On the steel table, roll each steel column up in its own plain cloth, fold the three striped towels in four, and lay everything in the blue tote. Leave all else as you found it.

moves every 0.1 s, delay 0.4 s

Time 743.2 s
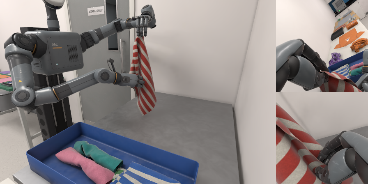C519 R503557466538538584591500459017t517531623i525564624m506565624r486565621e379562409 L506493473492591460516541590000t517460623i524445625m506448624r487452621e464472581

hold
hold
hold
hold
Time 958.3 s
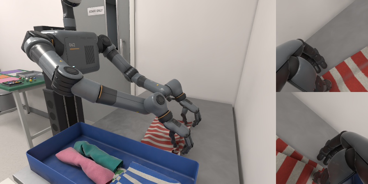C519 R549609387505600497588494453030t517524623i526570624m506570624r485570621e439535387 L575608436504600497412505547028t517475624i526431625m506430625r485430621e492558516

R510498494498500497500 L510497494498500497500
R510497495498500497500 L510498494498500497500
R509494496499500497500 L509494494
R508492495499500497500 L507492496499500498500
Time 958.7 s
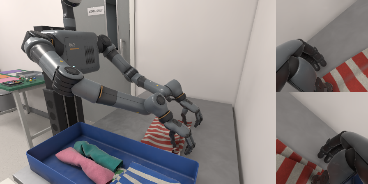C519 R550609387507600496588492453039t517519623i526575624m506574624r485575621e440536387 L577608436507600497412508547039t517481624i526426625m506425625r485425621e492557516

R507491496 L507491496499500498500
R506490497499500498500t500498500i500503500m500503500r500503500 L506490497499500498500t500502500i500498500m500498500r500498500
R501485500 L501485500499500498500i500497500
R495482502t500497500e494490486 L495482503i500498500e502501512
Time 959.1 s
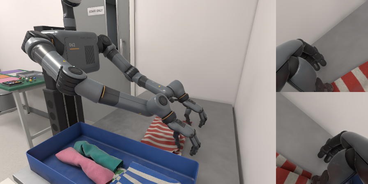C519 R555608384511599494587488453040t517518623i526575624m506575624r485575621e442536390 L581606433511599494413512547040t517482624i526425625m506425625r485425621e493555513

R492479504t500496500i500503500m500503500r500503500 L492480504t500504500i500496500m500496500r500496500
R492481504 L493480505
R495488503 L495488503
hold
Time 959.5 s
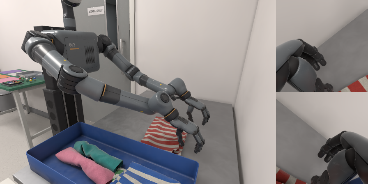C519 R557603383514599493587485453043t517517623i526577624m506577625r485577621e442534389 L583602432514599493413516547043t517483624i526424625m506423625r485423621e494554513

hold
hold
L499499508499505499500
L498499516498511498500t500501500i500499500m500499500r500499500
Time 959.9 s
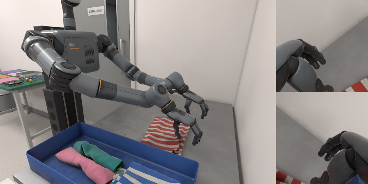C519 R554595385514599493587484453049t517514623i527580624m506580625r484580621e439531384 L580594434514599492413516547050t517486624i527420625m506420625r484420621e494555517

L499500521498513498500
L499500520498513498500t500502500i500498500r500498500
L498500518497513498500i500499500r500499500
L497499517497513498500i500499500m500499500r500499500
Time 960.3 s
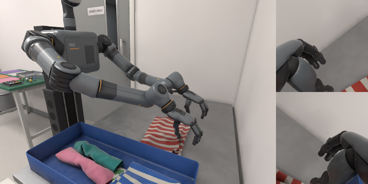C519 R554596384514599493587485453050t517514623i527580624m506580625r484580621e439531384 L580594436515599491416517551050t517486624i527420625m506419625r484420621e494556523

L497499517498513498500t500501500i500499500r500499500
L497500517498513498500t500501500m500498500
L497500516497513498500i500499500r500499500
L496500515497512498500t500501500i500499500r500499500
